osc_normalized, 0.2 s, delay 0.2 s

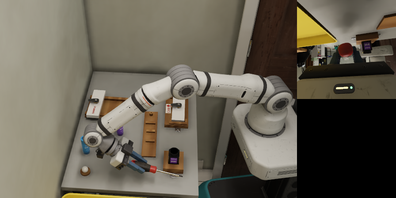R 589 130 80, -75 27 -60, -34 -94 1, 33. Camera 695 1016 1262, -11 -72 -68, -99 14 0

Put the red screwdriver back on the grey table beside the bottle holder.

[0.013, 0.015, -0.089, 0.002, 0.022, 0.031, 0.99]
